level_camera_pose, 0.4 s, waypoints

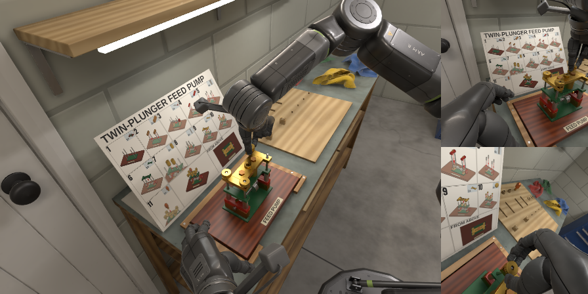R 44 446 510, -1 100 0, 29 0 96, 17, tips 13 30 124, 23 63 125, 6 62 125, -10 43 56, -22 42 51. L -27 458 240, 29 79 54, 73 18 -66, 96, tips 15 12 123, 21 -106 124, 4 -106 125, -13 -107 122, -28 -104 102. Base. Camera 610, -5 65 75, 100 8 0
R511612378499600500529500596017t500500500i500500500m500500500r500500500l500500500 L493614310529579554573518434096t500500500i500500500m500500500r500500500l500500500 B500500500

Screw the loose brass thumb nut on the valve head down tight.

R511611378500600500546500589002t504510497i499496499m500496498l501499501
